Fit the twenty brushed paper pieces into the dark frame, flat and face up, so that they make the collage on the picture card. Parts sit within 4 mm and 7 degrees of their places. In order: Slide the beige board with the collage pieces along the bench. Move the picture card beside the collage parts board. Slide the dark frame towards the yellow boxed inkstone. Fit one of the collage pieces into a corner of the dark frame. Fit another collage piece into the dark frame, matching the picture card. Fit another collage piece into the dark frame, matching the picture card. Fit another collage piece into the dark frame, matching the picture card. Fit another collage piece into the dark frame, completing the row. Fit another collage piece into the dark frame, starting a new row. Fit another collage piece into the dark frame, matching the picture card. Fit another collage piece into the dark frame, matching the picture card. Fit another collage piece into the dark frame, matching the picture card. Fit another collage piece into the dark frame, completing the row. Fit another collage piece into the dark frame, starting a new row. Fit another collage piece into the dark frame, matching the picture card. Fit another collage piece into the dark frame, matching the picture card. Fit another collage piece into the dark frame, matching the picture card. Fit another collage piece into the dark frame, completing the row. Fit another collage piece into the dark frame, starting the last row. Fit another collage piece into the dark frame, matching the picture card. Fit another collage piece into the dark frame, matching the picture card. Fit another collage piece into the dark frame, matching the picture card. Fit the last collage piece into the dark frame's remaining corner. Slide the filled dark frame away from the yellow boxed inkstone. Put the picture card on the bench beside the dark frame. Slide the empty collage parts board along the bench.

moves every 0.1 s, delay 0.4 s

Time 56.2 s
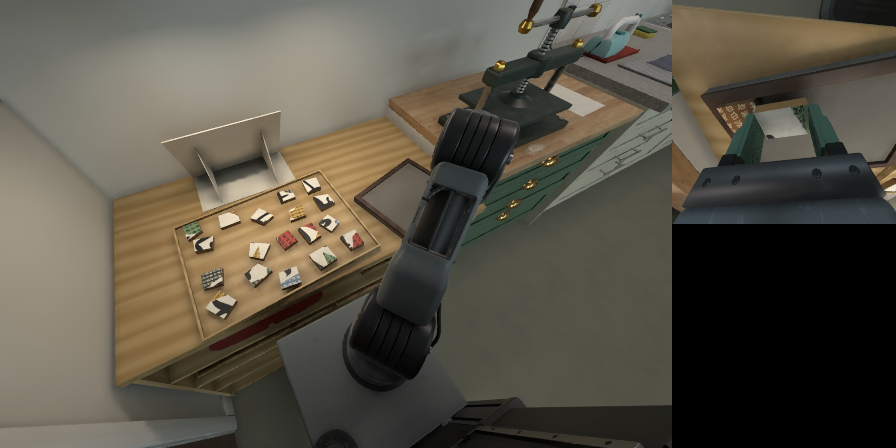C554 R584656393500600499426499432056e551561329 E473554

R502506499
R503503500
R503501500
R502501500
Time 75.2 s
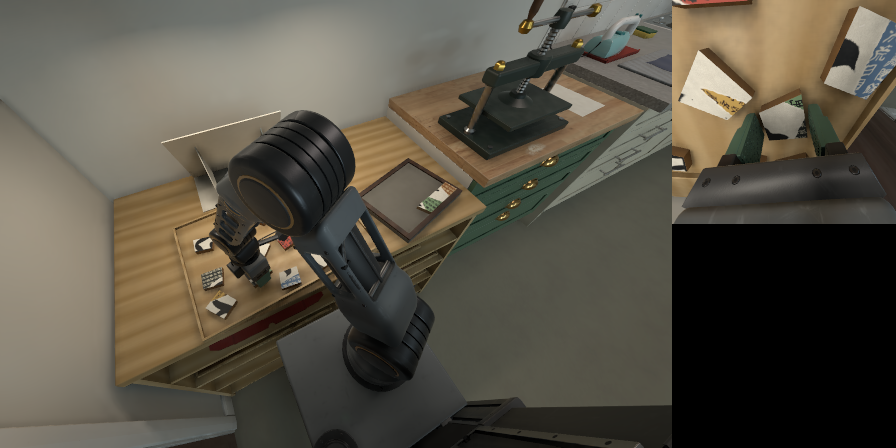C554 R446663325501600500574500433050e490546298 E473554

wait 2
R501492500
R502483501
R510478505
R519480511
R533487519500501500500
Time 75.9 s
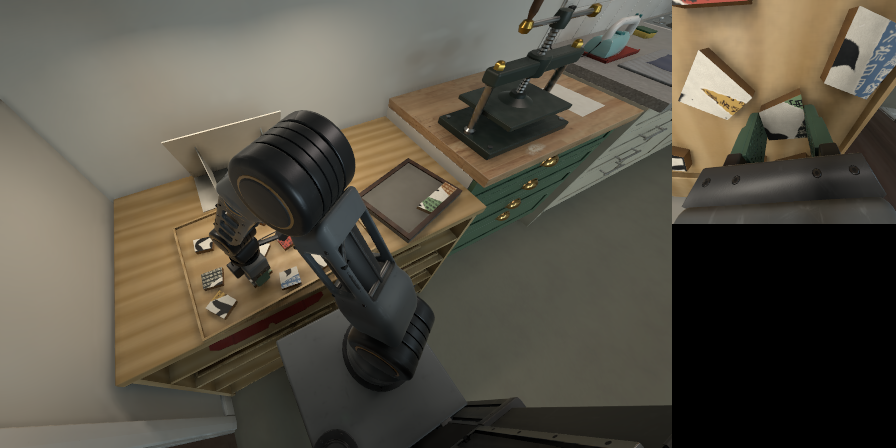C554 R447662325501600500574500433048e491545297 E473554

R544495524
R548499527500501500500
R549500527500502500500
R549500527
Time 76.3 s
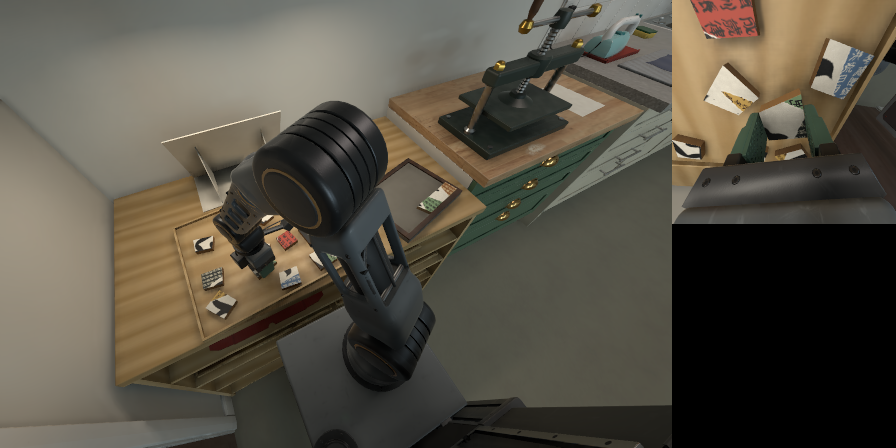C554 R455654329500600500574500433048e500541295 E473554

R550500527501501499500
R550501527501502499500
R550501526
R551500524500501499500
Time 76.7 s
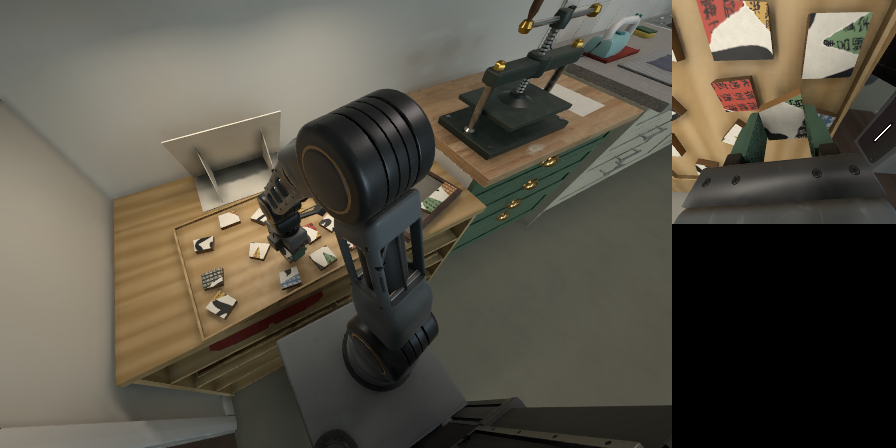C554 R478654342499600500572500431048e509539297 E473554

R552500523500501499500
R552500522500502499500
R552501522
R553500521501501499500
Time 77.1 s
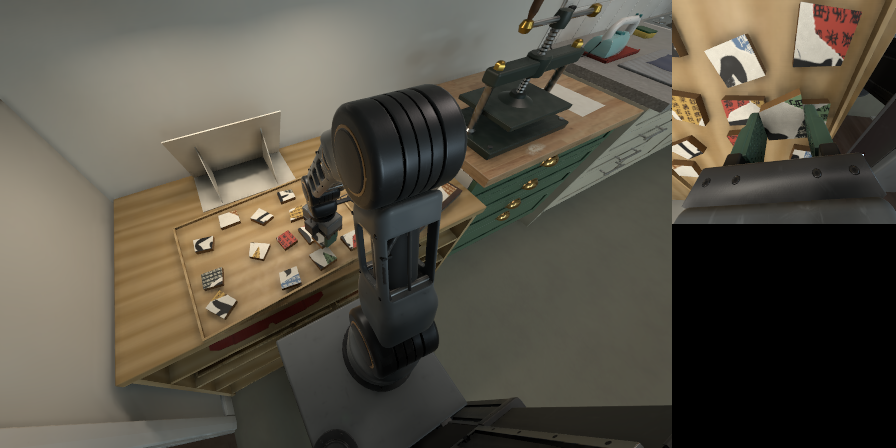C554 R499654353500600500571500429048e515539300 E473554

R554500519501502499500
R554500518
R554501517500501499500
R554501517500501499500
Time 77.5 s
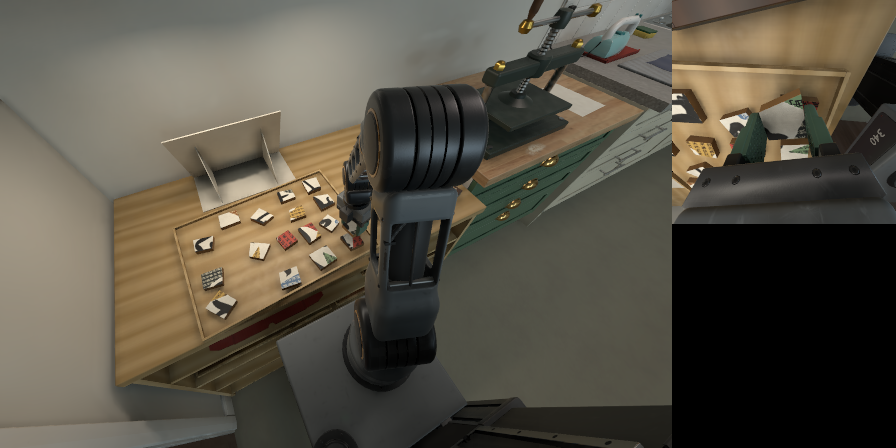C554 R519654361500600500569500428048e522540305 E473554

R553500517500502500500
R551501516
R547502515500501499500
R537505512
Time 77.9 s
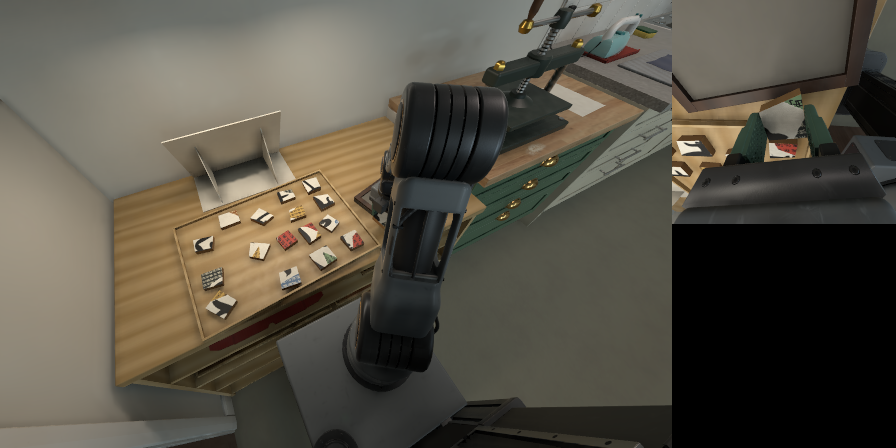C554 R542654368500600500568500426048e530543310 E473554

R524507507500501499500
R512506504
hold
hold
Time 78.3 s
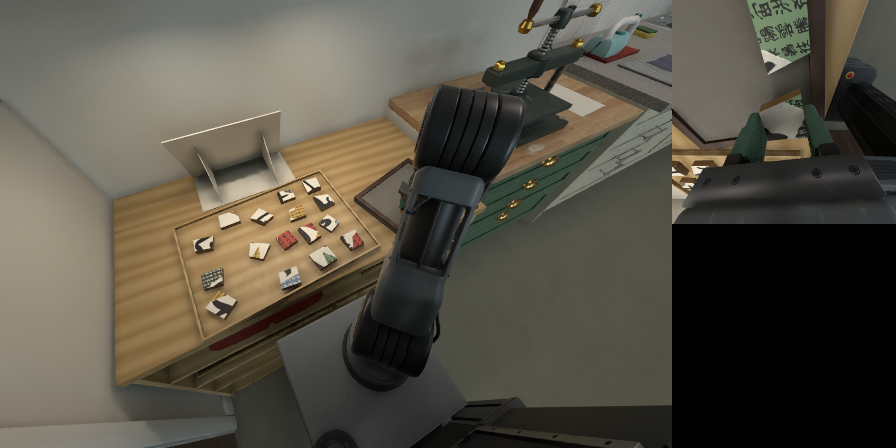C554 R562655375499600500566500425048e539547316 E473554

hold
hold
R499503499
R499506499
R500508500
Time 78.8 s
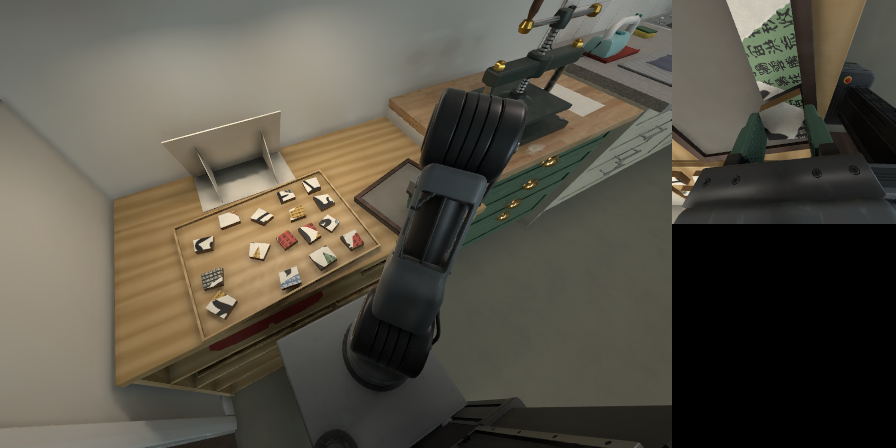C554 R564656375500600500566500425048e541549318 E473554

R501507500
R502504500
R503502500
R503501500
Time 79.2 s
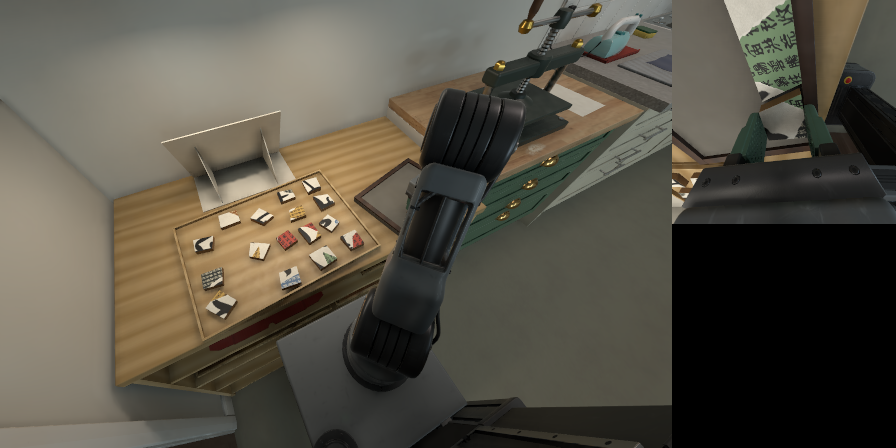C554 R564659375500600500566500425048e541549319 E473554

R503500500
hold
hold
hold
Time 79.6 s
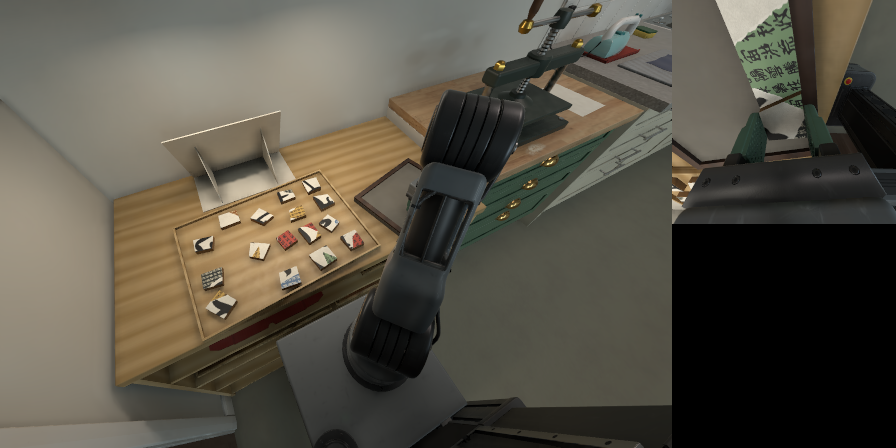C554 R565660375500600500566500425048e542550320 E473554

R501500500500500500505
hold
hold
hold
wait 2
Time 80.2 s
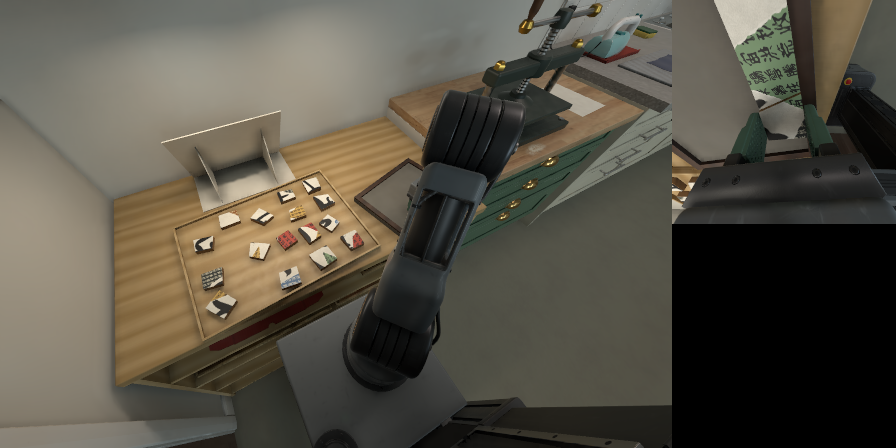C554 R565660375500600500566500425048e542550320 E473554

R499491500
R497483499500499500510
R484484494500496500500
R468491489500492500500
R455496484500490500500
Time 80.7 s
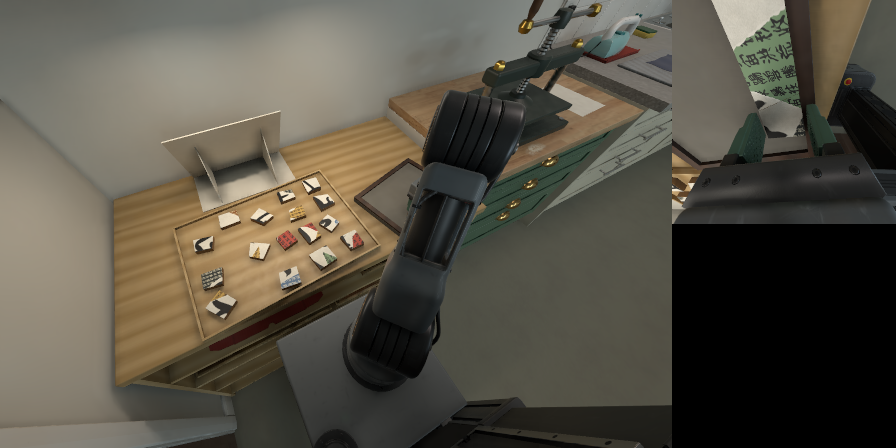C554 R565659375500600500566500425053e542549319 E473554

R450499482500488500500
R448500481500488500500
R447501481500488500500
R446500481499487500500
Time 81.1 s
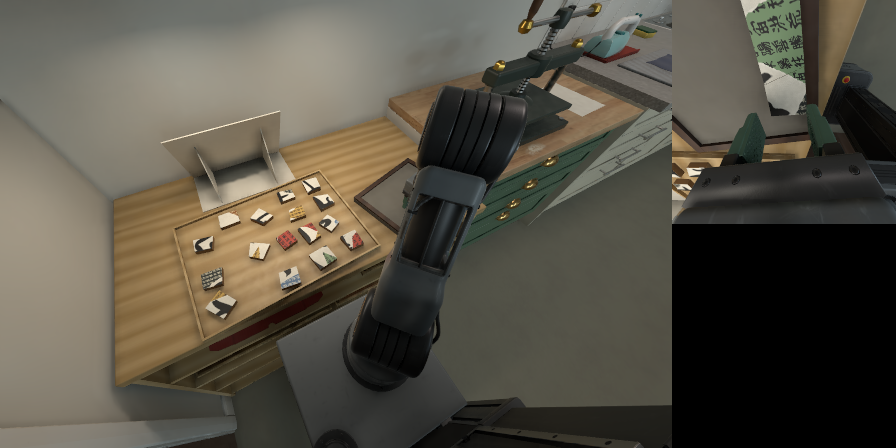C554 R553654371500600500573500432059e535544313 E473554

R446500481499487501500
R446500480500488501500
R447500480500488501500
R446500481500487501500
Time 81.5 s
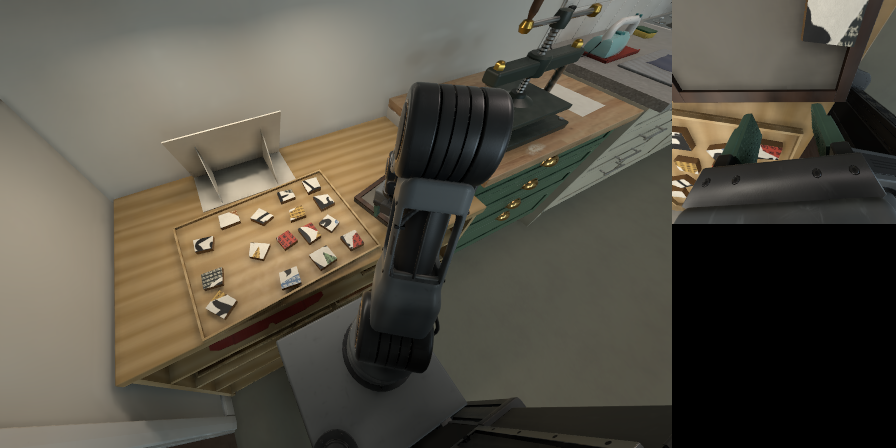C554 R534654364501600500583500444063e526541306 E473554

R446501481500487501500
R447500481500488501500
R447500481499488500500
R446500481499487500500
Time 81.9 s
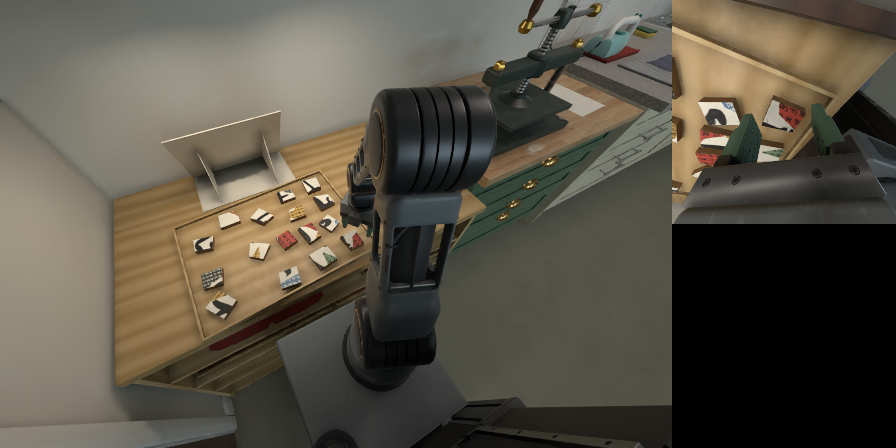C554 R511654355501600500592500461063e519539301 E473554

R446500481500487501500
R446500481500488501500
R446500481499488501500
R446500482499488501500
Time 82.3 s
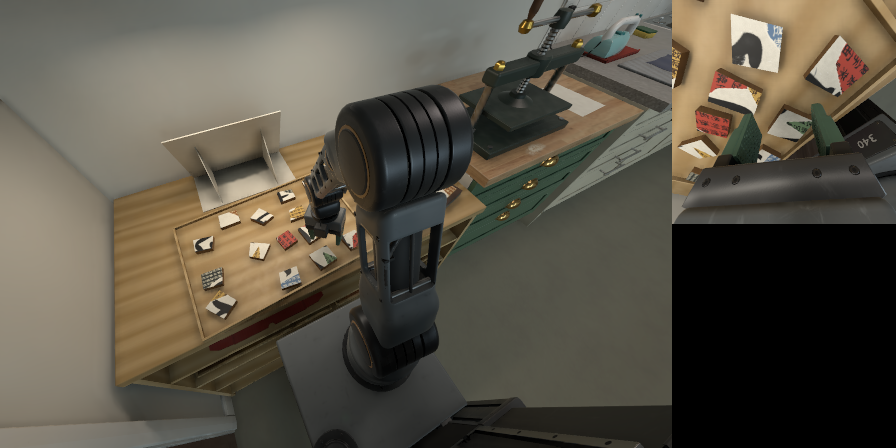C554 R485654346501600500598499482063e512539298 E473554

R446500481500487501500
R446500481500487501500
R446500481499488501500
R445500482499488501500
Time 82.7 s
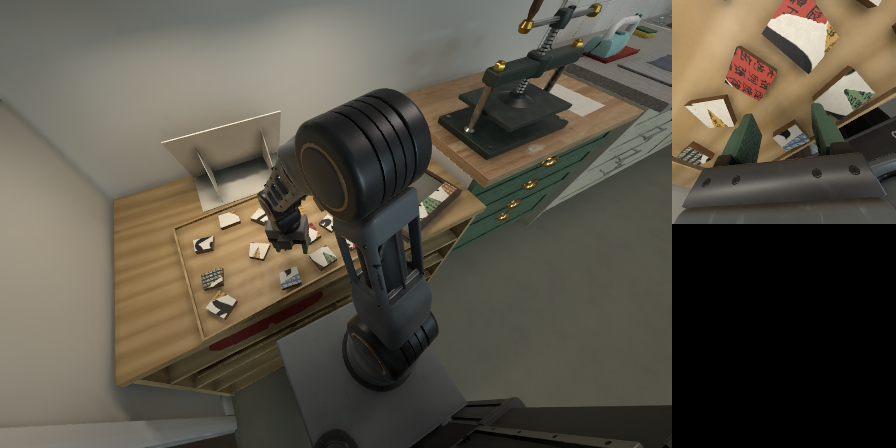C554 R462654337501600500600499500063e503541298 E473554

R445500482500487501500
R448502482500488500500
R453504483500489500500
R465508488500492501500
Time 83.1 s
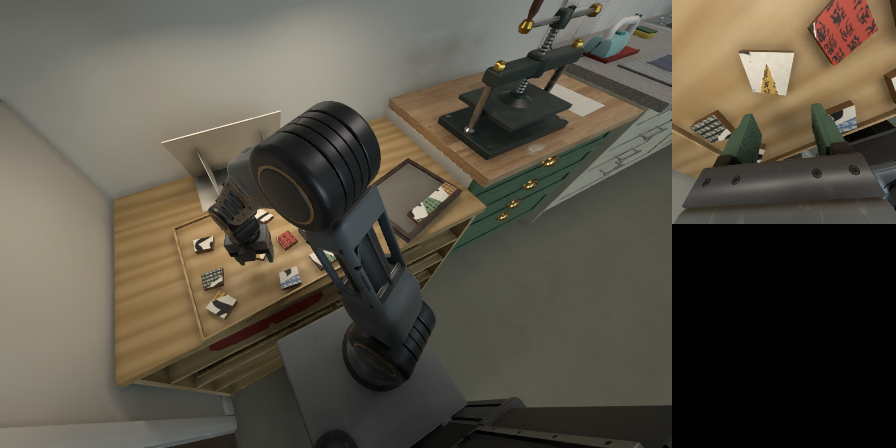C554 R442654330501600500599499516063e491545297 E473554

R478511493500495501500
R489508497
hold
hold
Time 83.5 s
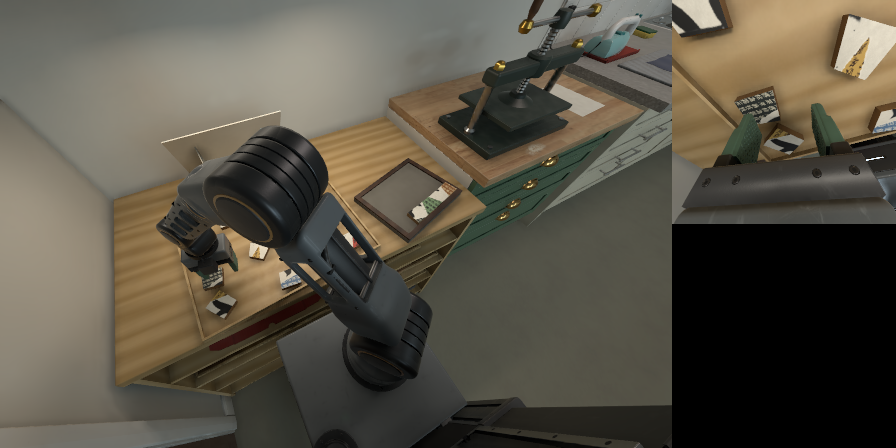C554 R421655322501600501594499533063e480551296 E473554

hold
hold
R500508500
R500515501
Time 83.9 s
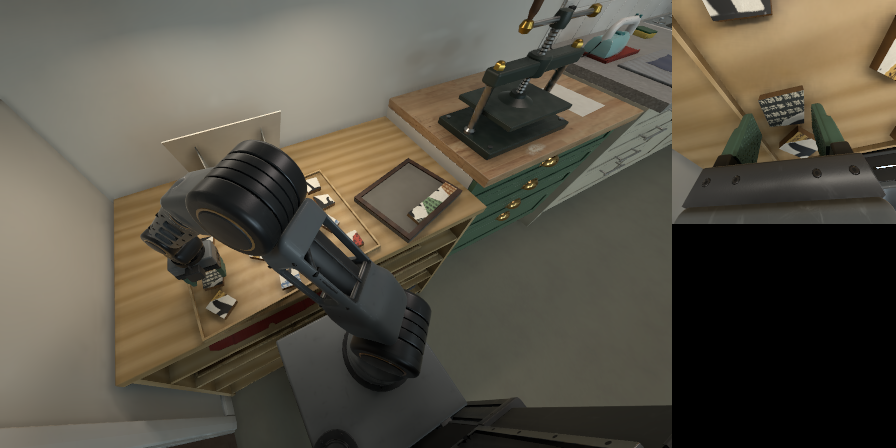C554 R417658321500600501593499536063e477553296 E473554

R500516501
R500511500
hold
R500502500
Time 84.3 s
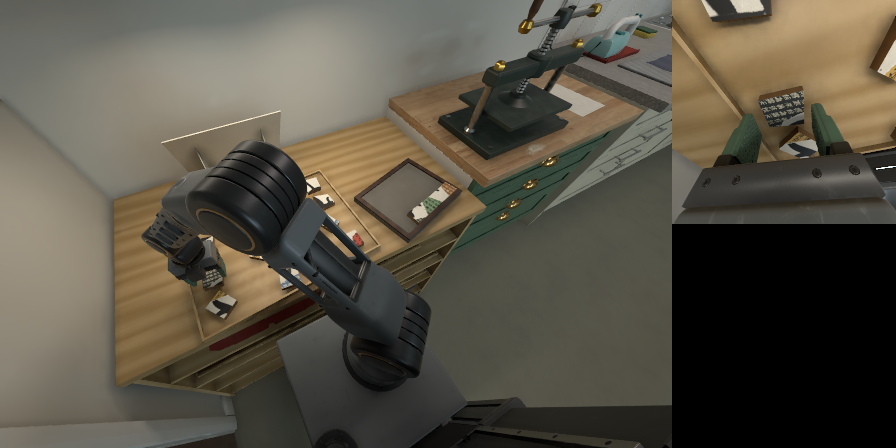C554 R417660321500600501594500535063e476554297 E473554

R500500500500500500489
hold
hold
hold
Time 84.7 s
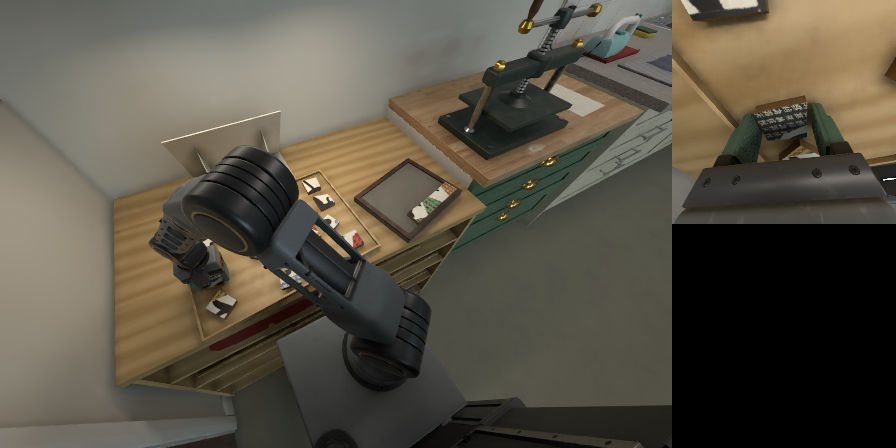C554 R417664321500600501594500535063e474556298 E473554

hold
hold
hold
R500500500499500500497
hold
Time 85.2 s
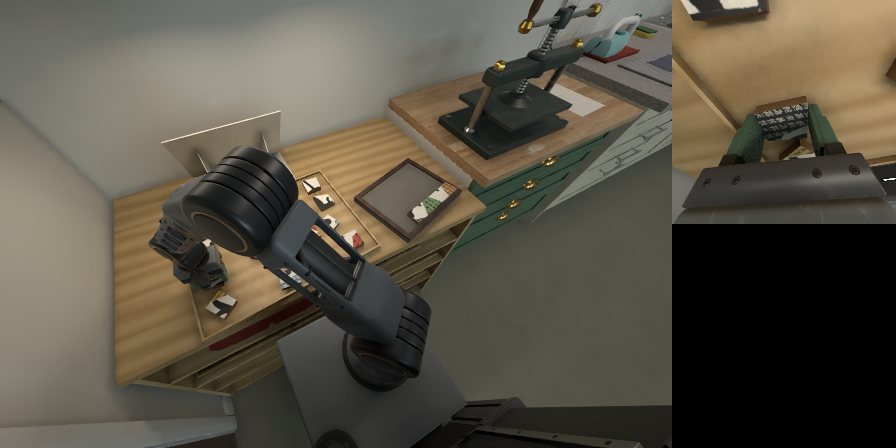C554 R417664321500600501594500535054e474556298 E473554

R500500500500500500500
hold
R500498500
R500491500
R502484501
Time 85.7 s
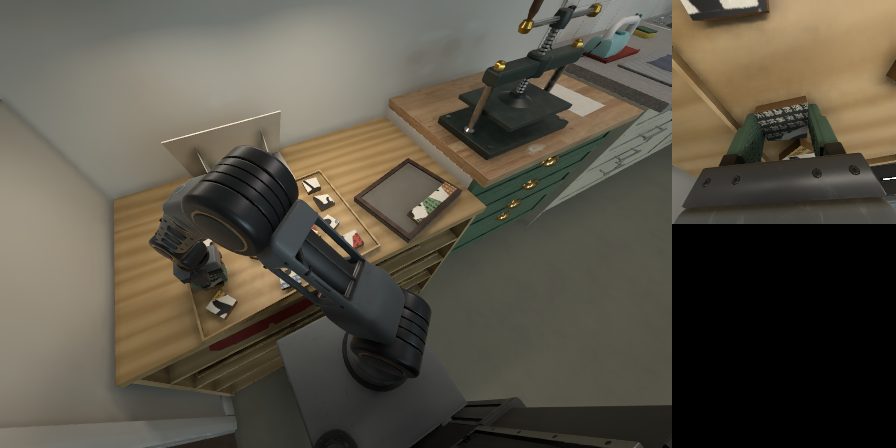C554 R417664321500600500593500535054e474556298 E473554

R509480503500497500500
R518480506500493500500
R532486511500487500500
R544493515500482500500
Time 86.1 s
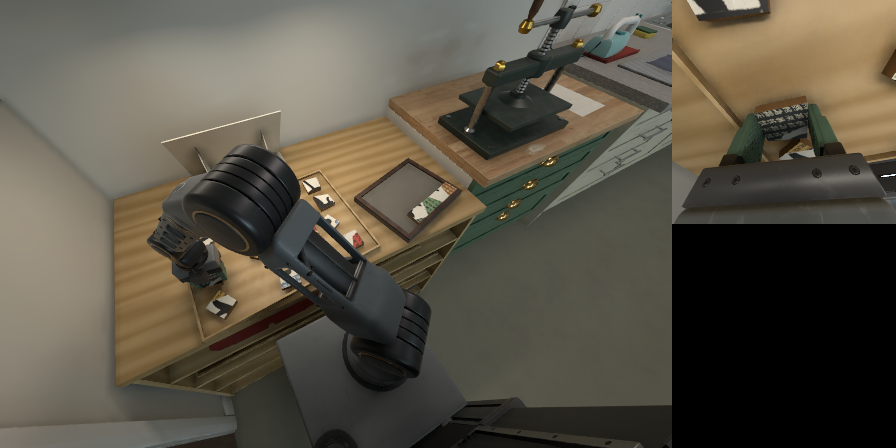C554 R417660321500600500593500536054e476554297 E473554

R550498516500480500500
R550500516500480500500
R551500517500480500500
R551500517500480499500
